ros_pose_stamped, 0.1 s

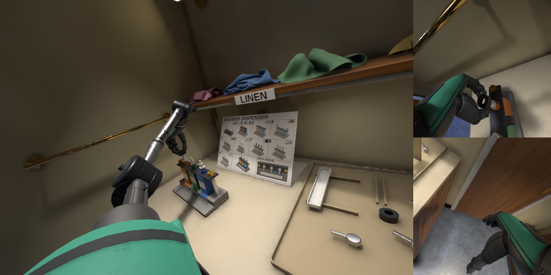R 448 -217 93, 0 0 -100, 100 1 0, 96, tips 15 -12 123, 21 106 124, 4 106 125, -13 107 122, -28 104 102. L 287 809 205, 1 -3 -100, 60 -80 3, 27, tips 15 -27 124, 23 -68 125, 6 -69 125, -10 -43 56, -22 -42 51. Base. Head 67 9. Camera 177 86 438, 32 91 -27, 88 -39 -27
right_pose: {position: {x: 0.4482, y: -0.2167, z: 0.0935}, orientation: {x: -0.704, y: -0.710, z: 0.000, w: 0.000}}
right_gripper: {position: 0.0960}
right_thumb: {thumb_x: 0.0150, thumb_y: -0.0120, thumb_z: 0.1231}
right_index: {index_x: 0.0211, index_y: 0.1056, index_z: 0.1242}
right_middle: {middle_x: 0.0040, middle_y: 0.1063, middle_z: 0.1253}
right_ring: {ring_x: -0.0125, ring_y: 0.1067, ring_z: 0.1216}
right_little: {little_x: -0.0281, little_y: 0.1044, little_z: 0.1022}
left_pose: {position: {x: 0.2875, y: 0.8090, z: 0.2055}, orientation: {x: 0.949, y: 0.315, z: 0.002, w: 0.016}}
left_gripper: {position: 0.0266}
left_thumb: {thumb_x: 0.0147, thumb_y: -0.0268, thumb_z: 0.1237}
left_index: {index_x: 0.0234, index_y: -0.0679, index_z: 0.1251}
left_middle: {middle_x: 0.0060, middle_y: -0.0689, middle_z: 0.1251}
left_ring: {ring_x: -0.0102, ring_y: -0.0428, ring_z: 0.0560}
left_little: {little_x: -0.0220, little_y: -0.0419, little_z: 0.0509}
base: {forward: 0.0000, left: 0.0000, turn_left: 0.000}
head: {pan: 1.169, tilt: 0.166}

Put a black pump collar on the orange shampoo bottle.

right_pose: {position: {x: 0.4480, y: -0.2170, z: 0.0935}, orientation: {x: -0.704, y: -0.710, z: 0.000, w: 0.000}}
left_pose: {position: {x: 0.2868, y: 0.8119, z: 0.2046}, orientation: {x: 0.949, y: 0.316, z: 0.001, w: 0.010}}
left_gripper: {position: 0.0122}
left_thumb: {thumb_x: 0.0154, thumb_y: -0.0408, thumb_z: 0.1198}
left_index: {index_x: 0.0227, index_y: -0.0608, index_z: 0.1229}
left_middle: {middle_x: 0.0055, middle_y: -0.0604, middle_z: 0.1218}
left_ring: {ring_x: -0.0106, ring_y: -0.0423, ring_z: 0.0556}
left_little: {little_x: -0.0213, little_y: -0.0410, little_z: 0.0515}
base: {forward: 0.0000, left: 0.0001, turn_left: 0.000}
head: {pan: 1.168, tilt: 0.166}
